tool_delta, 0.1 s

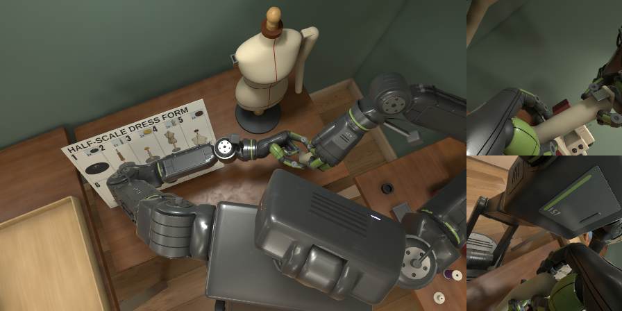R 204 746 198, -16 98 13, -62 1 -78, 28, tips 15 25 124, 24 67 126, 6 67 125, -9 41 57, -21 40 52. L 185 838 212, 80 -9 -60, -60 1 -80, 29, tips 15 -24 124, 23 -69 125, 6 -67 126, -10 -42 56, -22 -42 51. Base. Camera 1109, -1 97 26, 100 1 0

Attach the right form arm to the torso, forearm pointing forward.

R500500500500500500485t501512497i499494498m500495498r499501499l500501499 L500501480502499502515t500507500i500493500m500490500r500500503l501501501
